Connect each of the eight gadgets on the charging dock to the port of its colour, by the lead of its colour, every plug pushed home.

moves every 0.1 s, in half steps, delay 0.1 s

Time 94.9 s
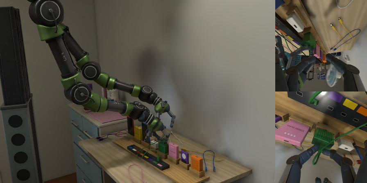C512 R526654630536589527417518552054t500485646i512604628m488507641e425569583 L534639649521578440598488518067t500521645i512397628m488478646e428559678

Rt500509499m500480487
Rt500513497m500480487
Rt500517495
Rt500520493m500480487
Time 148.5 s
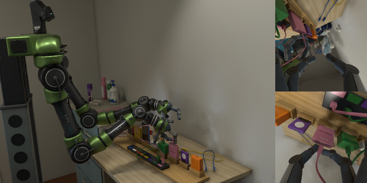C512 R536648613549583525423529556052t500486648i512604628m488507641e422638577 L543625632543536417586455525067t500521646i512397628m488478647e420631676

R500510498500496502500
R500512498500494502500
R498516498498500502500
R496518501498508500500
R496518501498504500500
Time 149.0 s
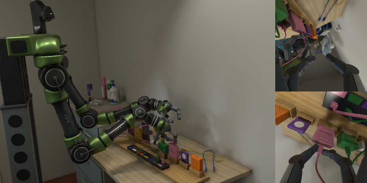C512 R536649613549584525422529555052t500486648i512604628m488507641e421638577 L543625632543536417586455525067t500521646i512397628m488478647e420631676

R498516500500496500500
R500514498500496502500t500503496
Rt500505494
R498504498t500506493
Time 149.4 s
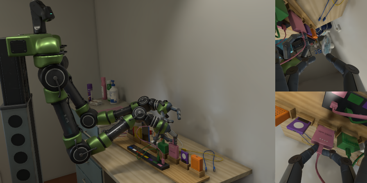C512 R536649613550583525422530555053t500484648i512604628m488506640e421639577 L543625632543536417586455525067t500521646i512397628m488478647e420631676

R498494498t500514491
R500492498t500520490
R500492498t500526490
hold
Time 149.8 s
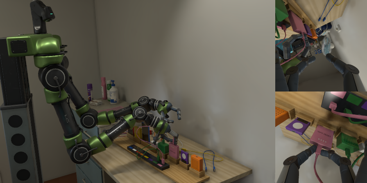C512 R536650613548584525422529555054t500482644i512604628m488504640e421639577 L544625632543536417586455525067t500521646i512397628m488478647e420631676

hold
hold
hold
hold
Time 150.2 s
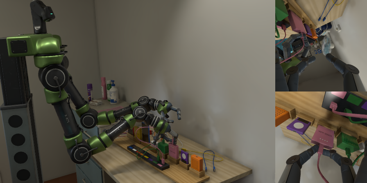C512 R536649613549584525422529555052t500487645i512604628m488508641e421639577 L543625631543536417586455525067t500521646i512397628m488478647e420631676

hold
Rt500492500m500513500
Rt500487500m500511499
Rt500483499m500510497
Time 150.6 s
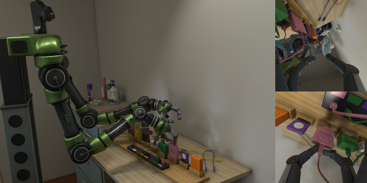C512 R536649613549584525422529555056t500484644i512604628m488511640e421638577 L543625631543536417586455525067t500521646i512397628m488478647e420631676

R498500500t500491500m500513501
Rt500502501m500507505
Rt500507501m500500504
Rm500497504
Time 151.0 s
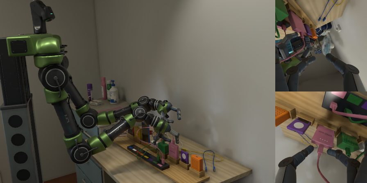C512 R536649613549584525422529555072t500475645i512604628m488524643e421639577 L543625631543536417586455525067t500521646i512397628m488478647e420631676

Rm500498503
hold
Rm500501503
Rm500502504
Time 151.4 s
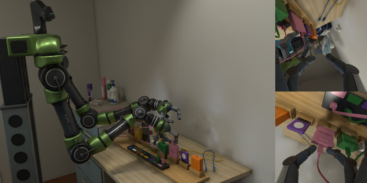C512 R536649613549584525422529555066t500479645i512604628m488520646e421638577 L543625631543536417586455525067t500521646i512397628m488478647e420631676

hold
Rm500504503
Rm500506502
Rm500508500
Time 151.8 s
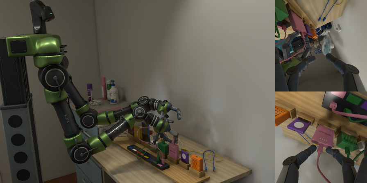C512 R536648613549584525422529555065t500479645i512604628m488520648e421638577 L543625631543536417586455525067t500521646i512397628m488478647e420631676

Rm500509499
R500500500497502507500m500510497
R502492498496502515500m500510498
R502488498495502519500
R500490498496502515500m500500501
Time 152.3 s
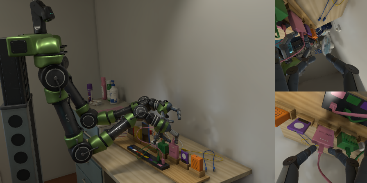C512 R537648613545586524421525556070t500479645i512604628m488528645e425638579 L544625631543536417586455525067t500521646i512397628m488478647e420631676

Rm500494502
R498496498m500492502
hold
hold
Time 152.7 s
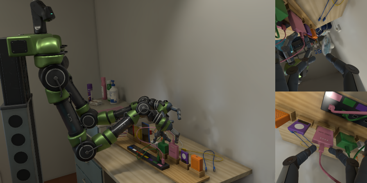C512 R537647613540589523420522556068t500479645i512604628m488524647e427637580 L543625632543536417586455525067t500521646i512397628m488478647e420631676

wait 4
R498500500
hold
hold
hold
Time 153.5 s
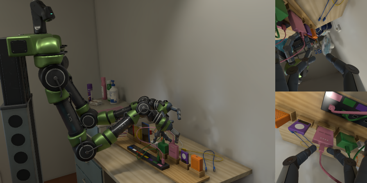C512 R537648613541589523420522556066t500479645i512604628m488522647e427637580 L543625631543536417586455525067t500521646i512397628m488478647e420631676

Rt500502501m500496500
Rt500509500m500479493
Rm500477491
Rt500506500m500478490
Rt500504500m500479488
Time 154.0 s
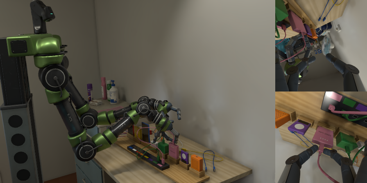C512 R537648613540589523420522556054t500484646i512604628m488508643e427637579 L543625631543536417586455525067t500521646i512397628m488478647e420631676

Rt500508499m500480488
Rt500513497m500480487
Rt500518495m500480487
R500498500t500522492
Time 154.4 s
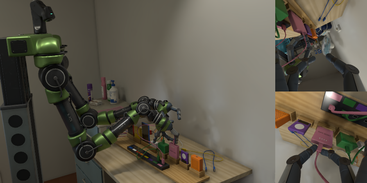C512 R537648613541589522420522556054t500483648i512604628m488505642e427637580 L543625631543536417586455525067t500521646i512397628m488478647e420631676

Rt500524488
hold
hold
hold
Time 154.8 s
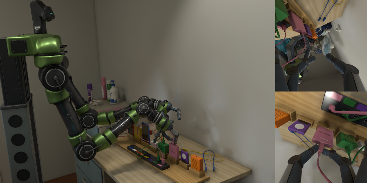C512 R537648613541589522420522556051t500487646i512604628m488508643e427637580 L543625632543536417586455525067t500521646i512397628m488478647e420631676

R500506498500490502500
R502514498501480504500
R500518498501488504500
R496518501501500504500t500499500
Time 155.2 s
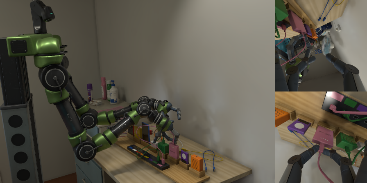C512 R537648613538589525417521551051t500488645i512604628m488509643e428637579 L543625632543536417586455525067t500521646i512397628m488478647e420631676

R496518501498502502500
R500518498498496502500t500501500
R501514496t500508498
R501512494498498502500t500516496
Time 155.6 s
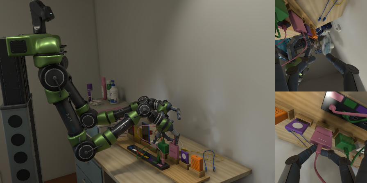C512 R537649613538589526416521550056t500480647i512604628m488502640e427637579 L543625632543536417586455525067t500521646i512397628m488478647e420631676

R501504494498502502500t500522493
R499496496
R499496496
hold
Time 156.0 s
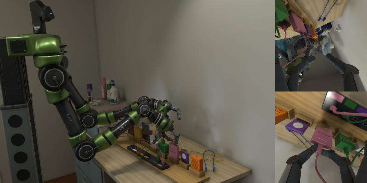C512 R537648613537589525416521550054t500483647i512604628m488505641e428637579 L543625632543536417586455525067t500521646i512397628m488478647e420631676

hold
hold
hold
hold
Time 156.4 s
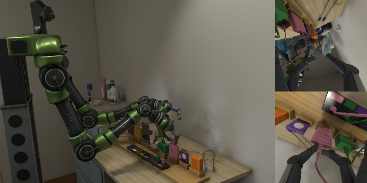C512 R537648613537589525416520550053t500484647i512604628m488505641e428637579 L543625631543536417586455525067t500521646i512397628m488478647e420631676

Rt500490500m500500499
Rt500483499m500514502
Rt500484497m500514501
Rt500489498m500515501
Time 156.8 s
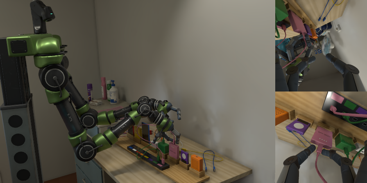C512 R537648613537590525416520550071t500470646i512604628m488514642e428637579 L543625631543536417586455525067t500521646i512397628m488478647e420631676

Rt500503500m500515502
Rt500509501m500507504
Rt500510500m500501503
Rt500507499m500496502
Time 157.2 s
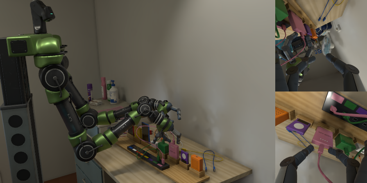C512 R537648613537590525416520550072t500475646i512604628m488525645e428637579 L543625631543536417586455525067t500521646i512397628m488478647e420631676

hold
Rt500502500m500498501
hold
hold
hold
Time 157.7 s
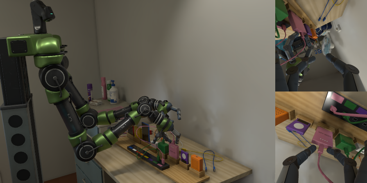C512 R537648613537590525416520550067t500479646i512604628m488521646e428637579 L543625631543536417586455525067t500521646i512397628m488478647e420631676

hold
hold
R493470493502500498500 L498492511498500502500
R487440484 L497486527497502505500
R476400470503500495500 L495472562497504509500
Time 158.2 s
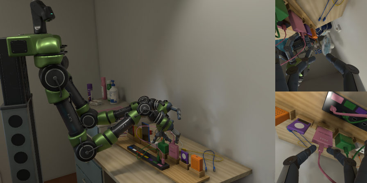C512 R536644612538589526416521550066t500479646i512604628m488521647e428637579 L543624633542536417586456525067t500521646i512397628m488478647e420631676

R469378461505500495500 L490464595500506514500
R467378461508498497500 L487464626508508521500
R468392469506494499500 L486478641517508527500
R480426481505494503500 L487508644532510531500
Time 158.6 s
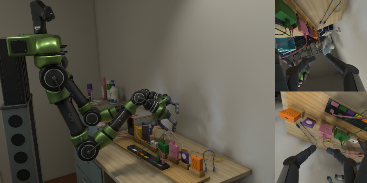C512 R531625605539587529416521550066t500479646i512604628m488521647e432636578 L542619652535543417592465520067t500521646i512397628m488478647e425628683

R491460495503494508500 L488536642544510533500
R503490508502496510500 L490564632556512531500
R509508515500496510500 L491584621561514526500
R513514514499498508500 L491596613565516521500
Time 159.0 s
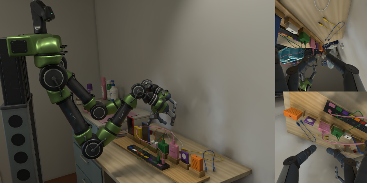C512 R531621606534589531414516548066t500479646i512604628m488521647e437634579 L540629675520570432597478506067t500521646i512397628m488478647e433622691

R510516512499500508500 L491600609564518517500
R507510507501502506500 L491598609563518513500
R505504503500504502500 L489596614561518512500
R502496500502504502500 L491588621559518510500
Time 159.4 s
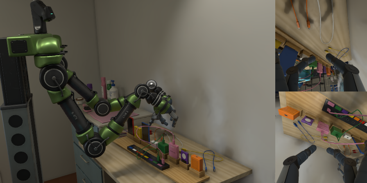C512 R533623607531590531414513549066t500479646i512604628m488521647e439633580 L538647695506592460599488489067t500521646i512397628m488478647e437618695

R500494498 L491580623556518506500
R500494500503502504500 L497566620551516503500
R500498500503500504500 L501554609545514502500
R500502502503500504500 L504544581535512500500
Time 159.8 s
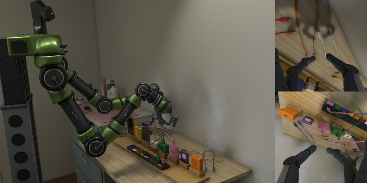C512 R533622608530590532414511550066t500479646i512604628m488521647e440632580 L538660717500599489597497477067t500521646i512397628m488478647e439616698

R500504502503500504500 L505536552522508500500
L502524526512504498500
hold
hold
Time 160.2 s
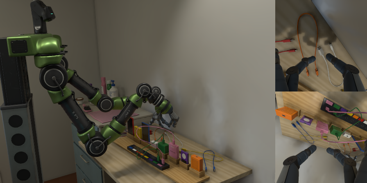C512 R533623608529590533414509550066t500479646i512604628m488521647e441632580 L539665724500600499596499473067t500521646i512397628m488478647e440614700

hold
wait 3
L497498496
hold
hold
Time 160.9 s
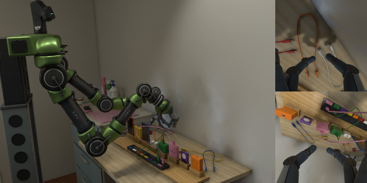C512 R533623608529590533414509550066t500479646i512604628m488521647e441632580 L539665724501600500596499473067t500521646i512397628m488478647e440615699

hold
Lt500494500m500507500
hold
hold
hold
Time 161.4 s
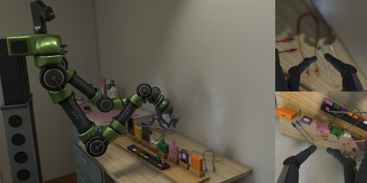C512 R533623608529590533414509550066t500479646i512604628m488521647e441632580 L539665724501600500596499473058t500516646i512397628m488485647e440615699

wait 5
L498516498
L495534497
L495548497
L495548497
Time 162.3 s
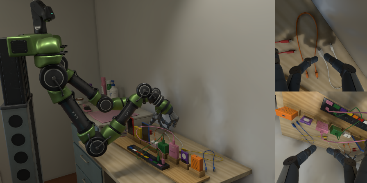C512 R533623608529590533414509550066t500479646i512604628m488521647e441632580 L538668724501600499596499473058t500515646i512397628m488485647e439615699

L496542499
L496536499
L498524498
hold
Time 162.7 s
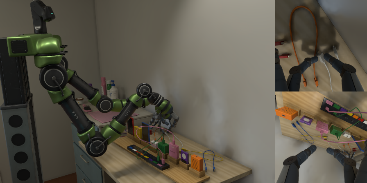C512 R533623608529590533414509550066t500479646i512604628m488521647e441632580 L538676724501600499596499473057t500515646i512397628m488485647e439615699

hold
R498500500
hold
hold
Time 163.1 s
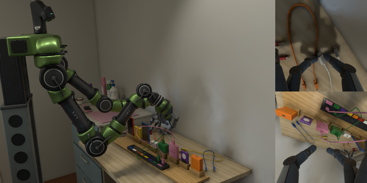C512 R533623608529590533414509550066t500479646i512604628m488521647e441632580 L538677724501600500596499473058t500515646i512397628m488485647e439615699

Lt500492499m500513496
hold
hold
Lt500492499m500511496
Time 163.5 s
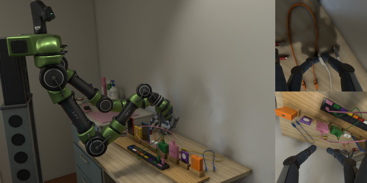C512 R533623608529590533414509550066t500479646i512604628m488521647e441632580 L538677723501600500596499473050t500511646i512397628m488492645e439615699

Lt500490498m500515494
Lt500487496m500519491
Lt500485493m500520489
Lt500483491m500521488
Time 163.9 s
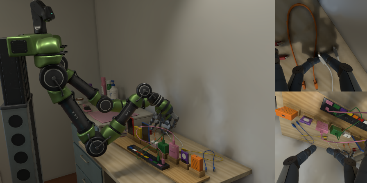C512 R533623608529590533414509550066t500479646i512604628m488521647e441632580 L538677723501600500596499473048t500510647i512397628m488493645e439615699

Lt500481489
hold
hold
hold
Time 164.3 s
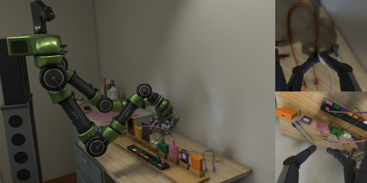C512 R533623608529590533414509550066t500479646i512604628m488521647e441632580 L538677723501600499596499473047t500508645i512397628m488492645e439615699

R500486514498494502500 L488478500496498499500
R502474534498488502500 L480454499491498497500
R507470576496476503500 L469420499488502488500
R509476612494466501500 L465396500484508478500
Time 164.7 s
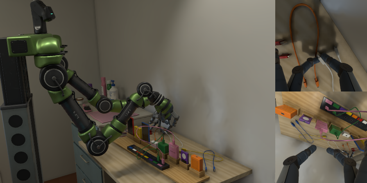C512 R534621612526590534412508546066t500479646i512604628m488521647e444630583 L536673723502600497597497474047t500508645i512397628m488492645e436618699

R509484630494460499500 L472372501489516470500
R506490629495458497500 L483358505496522466500
R501496613497462496500 L493348509506526462500
R499500600497464496500 L498344511512528461500
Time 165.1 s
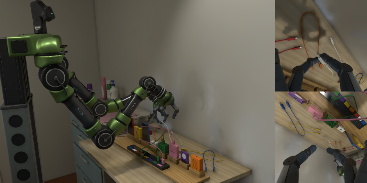C512 R535618633518592535404510524066t500479646i512604628m488521647e449625591 L533652724519598491592479466047t500508645i512397628m488492645e429622700

R495504588499468494500 L502342512515530461500
R492506583501470494500 L502342512519530460500
R491508577501472496500 L502344512521530458500
R490508573501474496500 L502344512523530457500
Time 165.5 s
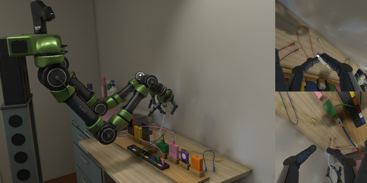C512 R535619649514592537401513505066t500479646i512604628m488521647e450623596 L534625726540591495577463448047t500508645i512397628m488492645e430621704

R489510567499474496500 L500344510525530455500
R487512563499476496500 L499346506527528455500
R486514561501476496500 L497346505527528455500
R484516562501476496500 L494346501527528455500
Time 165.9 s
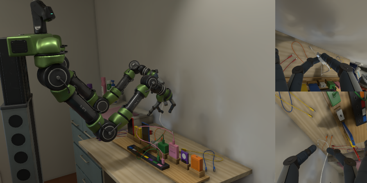C512 R533621661510592538402515490066t500479646i512604628m488521647e450622600 L534598728562578499556455430047t500508645i512397628m488492645e432617708

R484518562502478498500 L490346500526528453500
R482520562502478498500 L487346496524530451500
R481524564504478497500 L484348491522532450500
R481528566503476495500 L480350487520534450500
